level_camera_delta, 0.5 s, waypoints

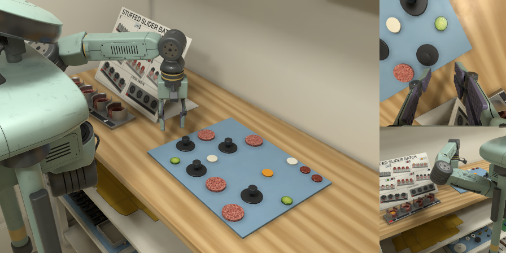R -37 673 1064, 0 100 1, -100 0 -8, 46. Base. Camera 757, 1 54 84, 100 -2 0

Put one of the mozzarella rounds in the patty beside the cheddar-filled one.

R605510429500520500500
